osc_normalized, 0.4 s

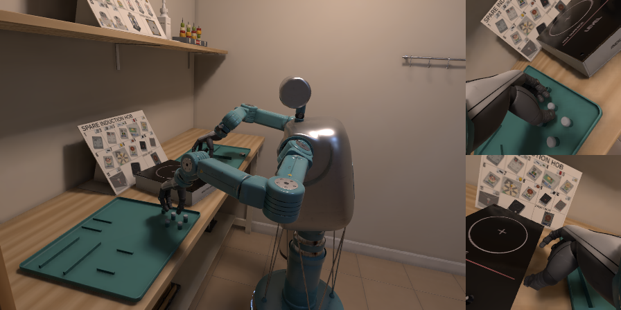R 525 62 104, 8 33 -94, 96 -29 -2, 44, tips 18 1 124, 24 84 125, 5 34 76. L 468 426 46, 0 0 -100, -97 24 0, 28, tips 15 -25 124, 24 -68 125, 6 -68 125. Base. Camera 57 1163 529, 26 -91 -32, -95 -30 6

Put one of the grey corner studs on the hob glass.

[0.000, 0.000, 0.000, 0.000, 0.000, 0.000, 0.10, 0.000, 0.000, 0.000, 0.000, 0.000, 0.000, 0.000, 0.000, 0.000, 0.002, 0.000, -0.075, 0.000, 0.000, 0.000, 0.41, 0.000, 0.000, 0.000, 0.000, 0.000, 0.000, 0.000, 0.000, 0.000, 0.000, 0.000, 0.000]
